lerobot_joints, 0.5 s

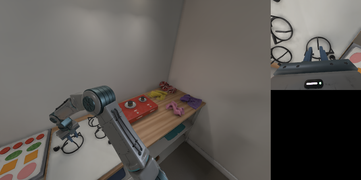R joints -15 38 24 92 -19 54 15, 535 286 102, 1 -1 -100, -51 86 -1, 24. Torso joints 536. Base. Camera 1 105 711, 74 -44 -51, -51 -86 0
{"j1.pos": -14.5, "j2.pos": 38.5, "j3.pos": 24.2, "j4.pos": 91.6, "j5.pos": -19.1, "j6.pos": 54.0, "j7.pos": 15.1, "grip.pos": 22, "t1.pos": 536.2, "forward.pos": 0.0, "left.pos": 0.0, "turn_left.pos": 0.0}

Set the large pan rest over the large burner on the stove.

{"j1.pos": -15.0, "j2.pos": 39.3, "j3.pos": 24.5, "j4.pos": 91.9, "j5.pos": -19.2, "j6.pos": 52.8, "j7.pos": 15.3, "grip.pos": 22, "t1.pos": 536.3, "forward.pos": 0.0, "left.pos": 0.0, "turn_left.pos": 0.0}
